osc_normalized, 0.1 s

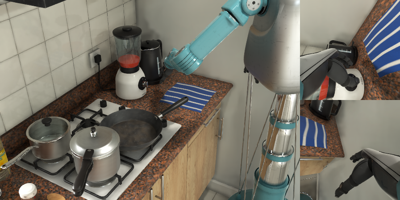R 282 28 140, 0 0 -100, 100 0 0, 96, tips 15 -12 123, 21 106 124, 4 106 125. L 401 469 132, 20 42 -88, -93 35 -5, 46, tips 15 -16 124, 21 -77 126, 4 -77 125. Camera -1176 887 1022, 83 -18 -53, -24 -97 -3

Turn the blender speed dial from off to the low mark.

[0.000, 0.000, 0.000, 0.000, 0.000, 0.000, -1.00, 0.000, 0.000, 0.000, 0.000, 0.000, 0.000, 0.000, 0.000, 0.000, 0.019, 0.043, -0.020, 0.092, -0.023, -0.072, 0.39, 0.000, -0.009, 0.000, 0.000, 0.013, 0.000, 0.000, 0.023, 0.000]
